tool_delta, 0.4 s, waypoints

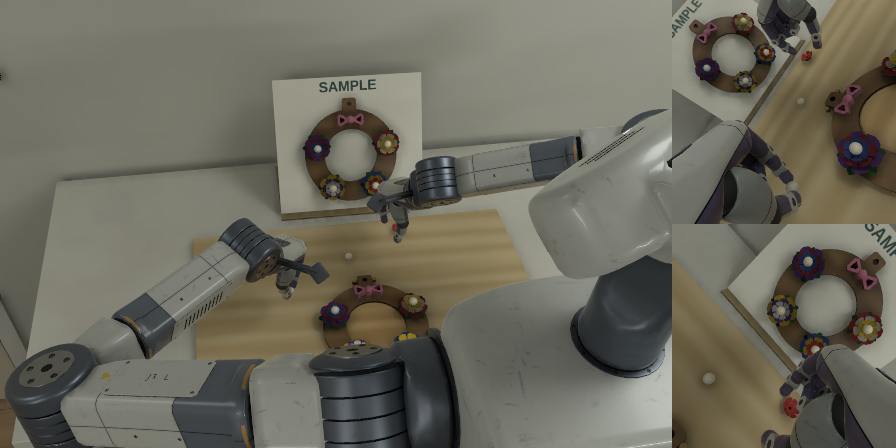R 129 926 910, 1 100 0, -41 0 91, 24, tips 15 20 124, 15 74 125, 6 43 74, -10 41 65, -22 40 59. L -55 920 755, 0 100 0, -35 0 -94, 1, tips 15 -35 124, 16 -58 126, 7 -44 67, -10 -42 59, -21 -41 53. Base. Camera 1006, 2 71 70, 100 -3 0

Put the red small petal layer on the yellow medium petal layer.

R454543511499501484499t500500500i500500500m500500500r500499501l501500500 L594529501500500500499t501493498i501506498m500500500r500500500l500500500 B500500500
